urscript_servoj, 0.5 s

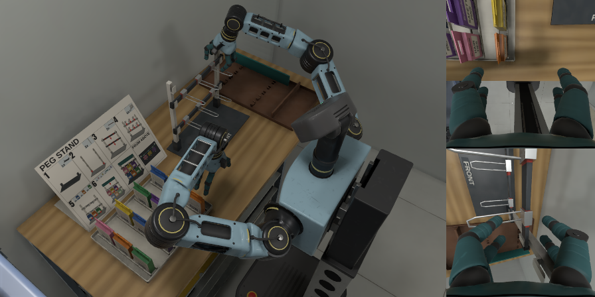R joints 122 40 -106 63 103 -87 18, 624 -303 1083, 33 2 -94, 94 5 33, 62, tips 19 -36 132, 19 42 132, -19 42 131, -19 -35 132. L joints 119 41 -98 122 -69 84 -9, 366 86 974, 6 -5 -100, 2 -100 5, 112, tips 19 66 131, 19 -66 131, -19 -66 131, -19 66 131. Torso joints 600. Base. Camera -84 669 2015, 36 -52 -77, -82 -58 0
servoj([2.1286, 0.6956, -1.8499, 1.0930, 1.8003, -1.5181, 0.3207]) # right
rq_move(114) # right
set_thumb([0.019, -0.036, 0.132]) # right
set_index([0.019, 0.042, 0.132]) # right
set_middle([-0.019, 0.042, 0.131]) # right
set_ring([-0.019, -0.035, 0.132]) # right
servoj([2.0701, 0.7090, -1.7042, 2.1362, -1.1998, 1.4742, -0.1556]) # left
rq_move(0) # left
set_thumb([0.019, 0.066, 0.131]) # left
set_index([0.019, -0.066, 0.131]) # left
set_middle([-0.019, -0.066, 0.131]) # left
set_ring([-0.019, 0.066, 0.131]) # left
set_torso([0.600])
set_base([0.000, 0.000, 0.0000])

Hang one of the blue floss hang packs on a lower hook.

servoj([2.2446, 0.6560, -1.8204, 1.2514, 1.8191, -1.6412, 0.5606]) # right
rq_move(82) # right
set_thumb([0.019, -0.045, 0.131]) # right
set_index([0.019, 0.046, 0.131]) # right
set_middle([-0.019, 0.046, 0.131]) # right
set_ring([-0.019, -0.046, 0.131]) # right
servoj([2.0684, 0.7079, -1.7056, 2.1352, -1.2017, 1.4728, -0.1559]) # left
